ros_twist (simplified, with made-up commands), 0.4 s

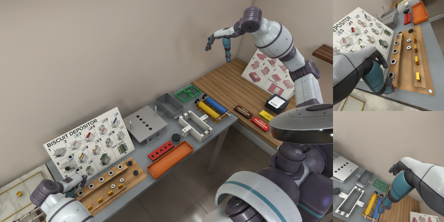R 623 -356 1397, 0 0 -100, 100 0 0, 119, tips 21 -14 152, 30 130 154, 6 130 155. L 661 548 912, 0 0 -100, -50 87 0, 21, tips 24 -30 133, 25 -87 136, 8 -55 93. Base. Camera 27 564 2052, 50 -47 -73, -66 -75 4

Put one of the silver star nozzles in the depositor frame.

right_twist: {linear: {x: 0.000, y: 0.000, z: 0.000}, angular: {x: 0.00, y: 0.00, z: 0.00}}
right_gripper: {position: 0.119}
right_thumb: {thumb_x: 0.000, thumb_y: 0.000, thumb_z: 0.000}
right_index: {index_x: 0.000, index_y: 0.000, index_z: 0.000}
right_middle: {middle_x: 0.000, middle_y: 0.000, middle_z: 0.000}
left_twist: {linear: {x: 0.001, y: -0.001, z: -0.064}, angular: {x: 0.00, y: 0.00, z: 0.00}}
left_gripper: {position: 0.020}
left_thumb: {thumb_x: 0.000, thumb_y: 0.000, thumb_z: 0.000}
left_index: {index_x: 0.000, index_y: 0.000, index_z: 0.000}
left_middle: {middle_x: 0.000, middle_y: 0.000, middle_z: 0.000}
cmd_vel: {linear: {x: 0.000, y: 0.000}, angular: {z: 0.000}}
